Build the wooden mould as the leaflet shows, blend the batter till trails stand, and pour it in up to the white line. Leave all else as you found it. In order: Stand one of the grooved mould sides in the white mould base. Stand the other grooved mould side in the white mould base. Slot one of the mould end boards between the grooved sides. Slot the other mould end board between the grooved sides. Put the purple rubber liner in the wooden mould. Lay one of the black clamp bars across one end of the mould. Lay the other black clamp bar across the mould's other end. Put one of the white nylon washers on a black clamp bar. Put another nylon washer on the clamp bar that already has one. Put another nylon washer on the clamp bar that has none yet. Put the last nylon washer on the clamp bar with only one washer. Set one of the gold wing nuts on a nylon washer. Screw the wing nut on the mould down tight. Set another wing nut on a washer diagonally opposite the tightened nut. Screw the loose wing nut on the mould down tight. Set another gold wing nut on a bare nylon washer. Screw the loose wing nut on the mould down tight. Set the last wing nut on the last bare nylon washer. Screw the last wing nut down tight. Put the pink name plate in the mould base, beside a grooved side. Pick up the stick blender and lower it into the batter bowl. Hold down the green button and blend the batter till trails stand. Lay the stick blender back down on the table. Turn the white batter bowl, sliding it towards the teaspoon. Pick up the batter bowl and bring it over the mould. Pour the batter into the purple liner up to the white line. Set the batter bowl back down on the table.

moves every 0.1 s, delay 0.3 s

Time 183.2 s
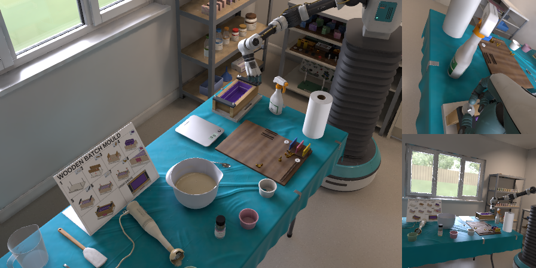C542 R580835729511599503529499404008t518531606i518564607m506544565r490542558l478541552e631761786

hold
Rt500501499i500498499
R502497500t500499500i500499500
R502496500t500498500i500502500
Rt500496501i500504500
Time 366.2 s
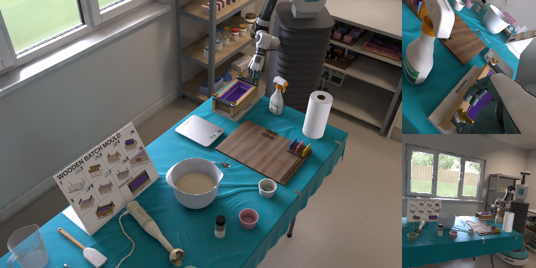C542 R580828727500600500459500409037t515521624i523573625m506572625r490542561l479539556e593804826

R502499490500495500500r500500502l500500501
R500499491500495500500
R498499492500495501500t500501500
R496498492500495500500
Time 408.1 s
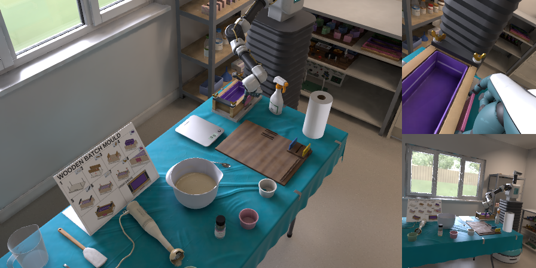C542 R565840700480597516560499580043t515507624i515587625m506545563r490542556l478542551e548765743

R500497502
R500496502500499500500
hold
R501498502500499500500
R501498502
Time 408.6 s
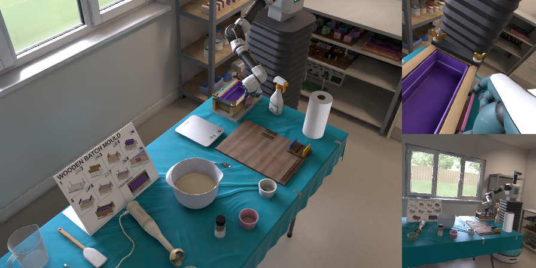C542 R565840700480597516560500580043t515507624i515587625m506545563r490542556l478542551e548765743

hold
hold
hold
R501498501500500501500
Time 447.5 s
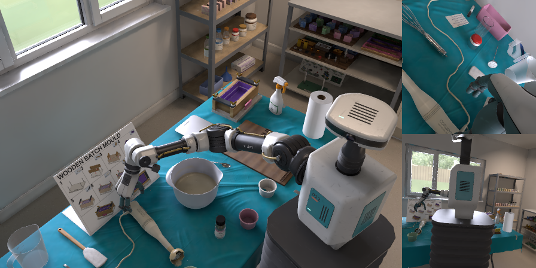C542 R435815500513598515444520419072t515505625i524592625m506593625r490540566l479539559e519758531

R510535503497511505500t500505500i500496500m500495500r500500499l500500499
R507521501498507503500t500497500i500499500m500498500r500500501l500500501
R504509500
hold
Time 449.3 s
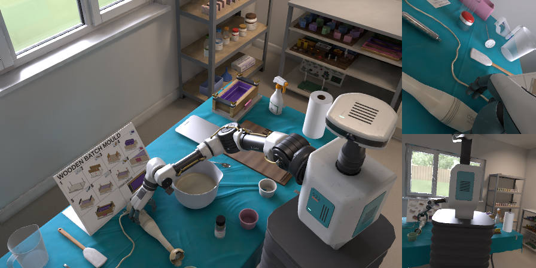C542 R442841503506600503423507436067t515506625i524588626m506588625r490540566l478539560e530764536

R499518499
R500520499
R500518499
R501512499
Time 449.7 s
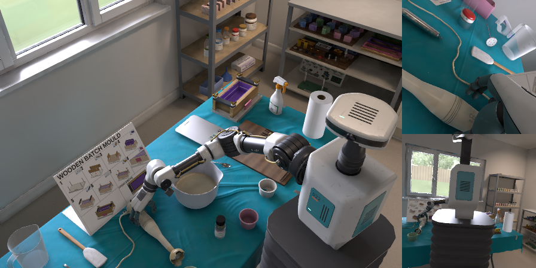C542 R442844503507600503423507436067t515506625i524588626m506588625r490540566l478539560e530767534

R501507499
R501502499
hold
hold
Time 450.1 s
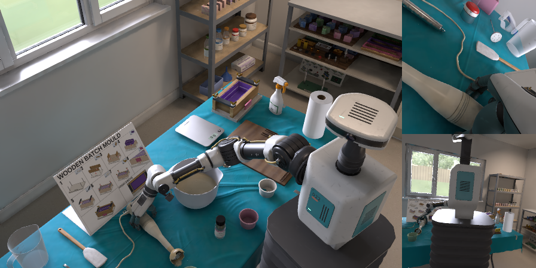C542 R441851503507600503423507436067t515506625i524588626m506588625r490540566l478539560e531774528

Rt500504500i500495500m500494500
Rt500510500i500489500m500488500
Ri500489500m500488500
Rt500509500i500488500m500489500
Rt500509500i500495500m500500499
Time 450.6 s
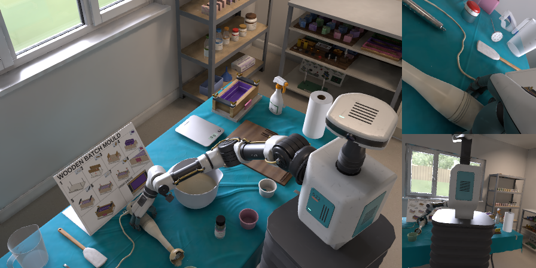C542 R441852503506600503423507436066t515506625i524587626m506587625r490540566l478539560e531775528

Rt500504499m500497499r500500499
Rt501519496i499492498m500491497r500500497l501500498
Rt503531492i498484496m500483495
Rt503535490i498481495m499482494r500500497l501500497
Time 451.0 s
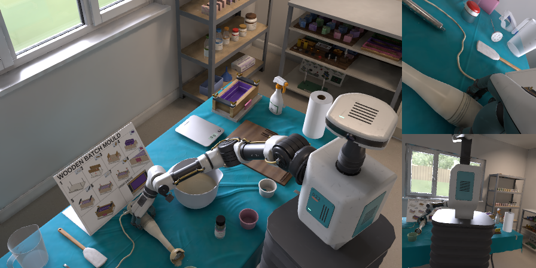C542 R441852503506600503423507436047t515514625i524576626m506576626r490540566l478539560e531775528

Rt503537489i498479495m499480494r500500497l501500497
Rr500500497
Rr500500497l500500498
Rt503536489i498481496r500500497l500500498
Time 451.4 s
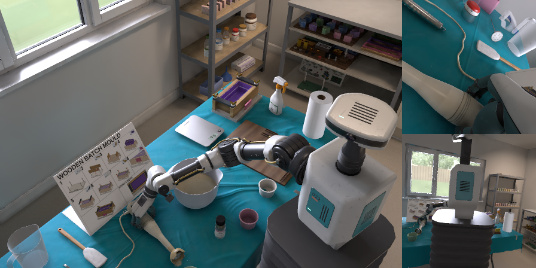C542 R441852503506600503423507436044t515516624i524576625m506575625r490540564l479539558e531775528

Rt503534490i498482496m500482494l500500498
R501496499t503536489i498481496m500481494r500501497l500501498
R501493499t504537489l500501498
R501485499501501501500
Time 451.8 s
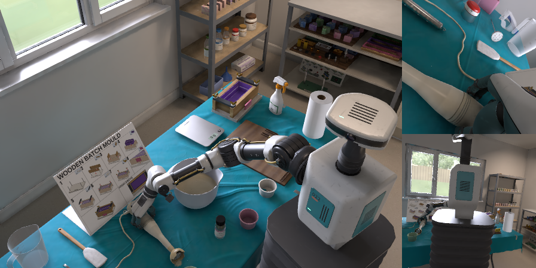C542 R441852503506600503423507436044t515516625i524575625m506575625r490540560l479539555e531775528

R500475497502501502500i498480495r500501499l500501499
R501467492506501504500
R502460485510501507500
R504458479514502509500r499501499l500501499
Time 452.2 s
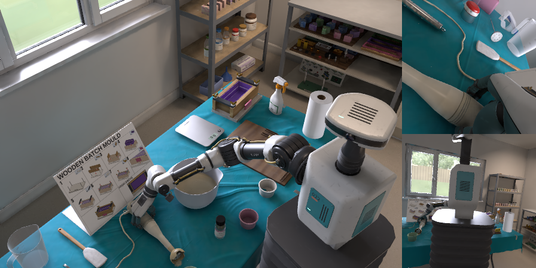C542 R441851503506600504423507437044t515516624i524575626m507575625r490541557l479540552e531774529

R504457476515502511500
R504459475516502512500
R504459476517502512500
R504460476518503512500
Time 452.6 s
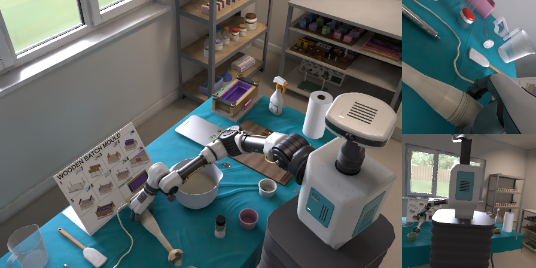C542 R441838499498599516421508439044t516516624i524575626m507575625r490542557l478541551e533767536

R504460477518503512500
R505460477517503512500
R505461477517502511500t501538488r500501500
R506461477518502511500
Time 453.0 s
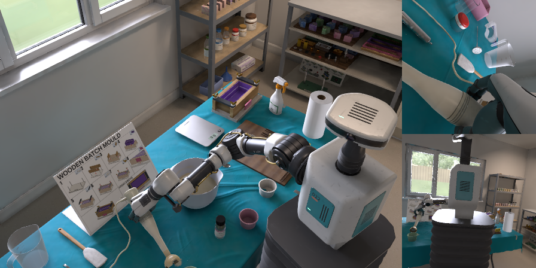C542 R442823491484591537418509443044t516516625i524575626m507574625r490542556l478542551e535772533

R506461477518502511500
R507461477518503512500
R507462478518503512500
R508463479518503511500
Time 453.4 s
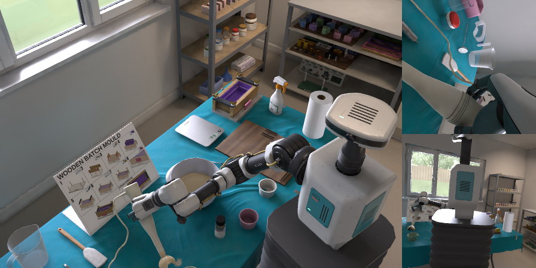C542 R443808483473577557415508448044t517516624i524575626m507574625r490543556l478542551e538790513

R508462480518503511500
R509462480518503511500
R509462480519502512500
R510462480519502512500t500537489i498480495
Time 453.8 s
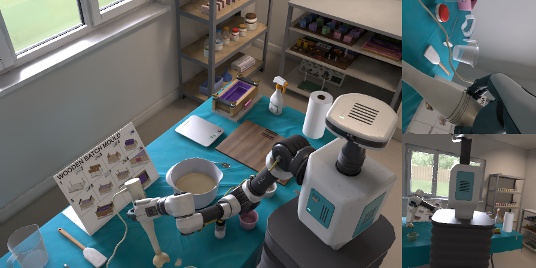C542 R445794475465557574412507453044t517516624i524575626m507574625r490543556l478542551e541801487

R510462481518502511500
R510463482517503511500
R510464483517503511500
R509470486515502509500
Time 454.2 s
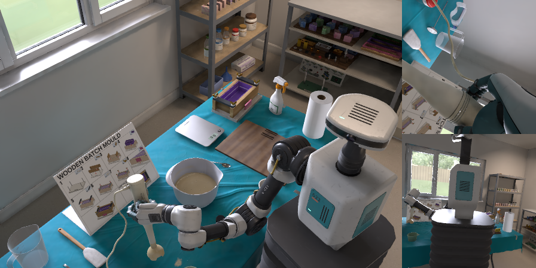C542 R448779468461531586410504457044t517516624i524575626m507574625r490543556l478542551e545803469

R507477490511501507500
R505485494506501504500
hold
hold
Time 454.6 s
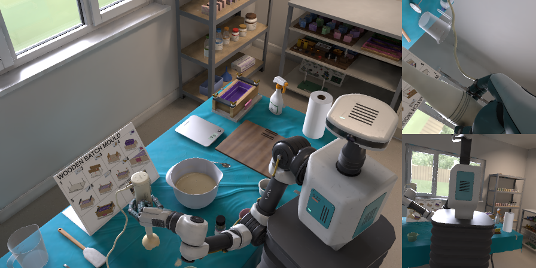C542 R451766461461506592408501461044t516516625i524575625m507574625r490543556l478542551e548803459

hold
hold
hold
hold
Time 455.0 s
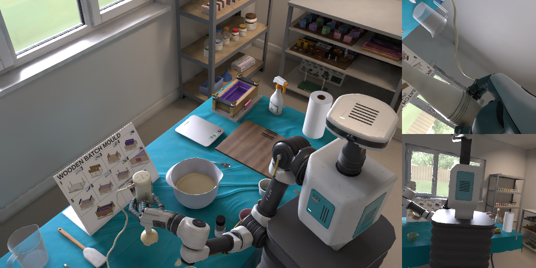C542 R452763460462500592408500462044t516516625i524575625m507574625r490543556l478542551e548802457

R503497501t499537489
hold
hold
hold
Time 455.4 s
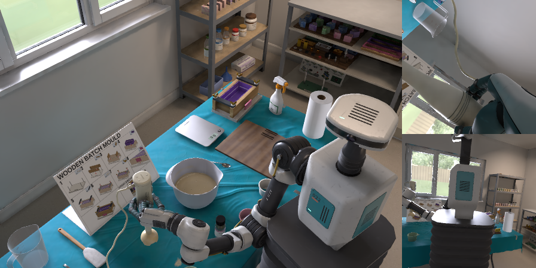C542 R452763460462500592408500462044t516516625i524575625m507574625r490543556l478542551e548802457

hold
hold
B495500499
B485500499
B472500498
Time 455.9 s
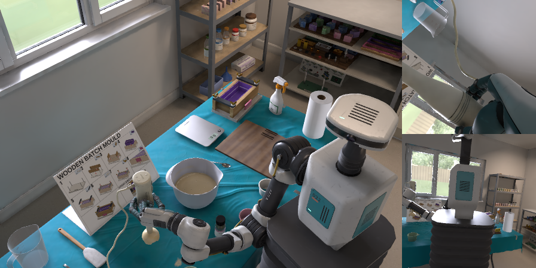C542 R452763460462500592408500462044t515516624i524575625m507574625r490543556l478542551e548803458

R506495503500500501500 B461499497
B451499496
B443499496
R501498499 B437500495
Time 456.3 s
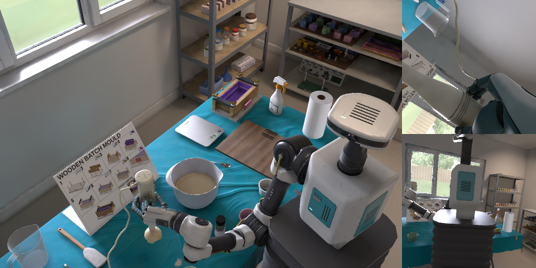C542 R456763463462500593407501462044t515516624i524575625m507574625r490543556l478542551e553803461

B434500495
B432500494
B431499494
B434499495
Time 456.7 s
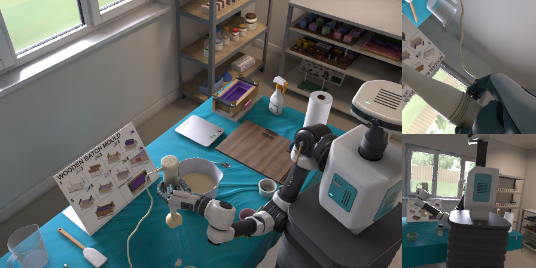C542 R476762480463500593407500463044t515516624i524575625m507574625r490543556l478542551e572803475

B438499495
B444500496
B452500496
B461500497
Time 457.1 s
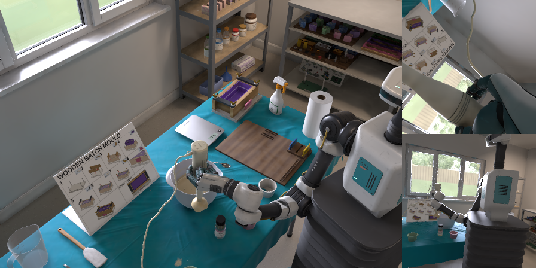C542 R500762498465500594406500465044t515516624i524575625m507574625r490543556l478542551e596803492

B471499497
B483499499
hold
hold
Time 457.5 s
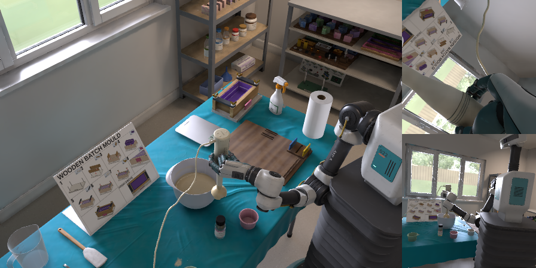C542 R518762511466500594406500466044t515516624i524575625m507574625r490543556l478542551e613803504

hold
hold
hold
hold
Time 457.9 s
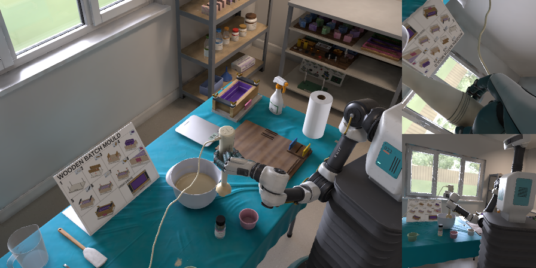C542 R521763514466500594406500466044t515516624i524575625m507575625r490543556l478542551e617802507

hold
hold
Rt502537489
hold
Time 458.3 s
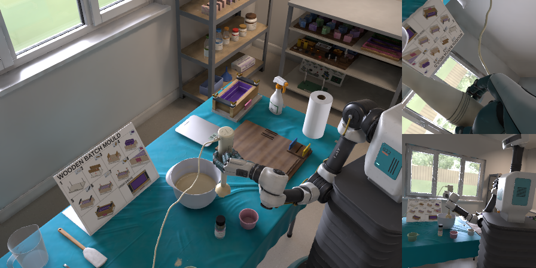C542 R521763513466500594406500466044t515516624i524575625m507575625r490543556l478542551e617803507

hold
hold
hold
hold
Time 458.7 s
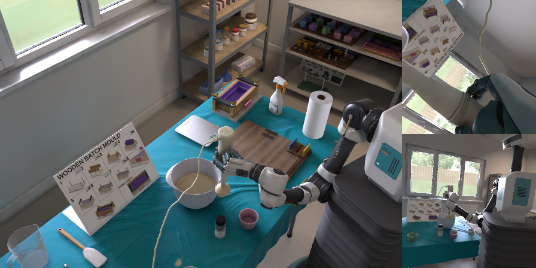C542 R521763513466500594406500466044t515516624i524575625m507574625r490543556l478542551e617803507

R500497504
R496498511500498500500
R486498523500496500500
R475499533500494500500
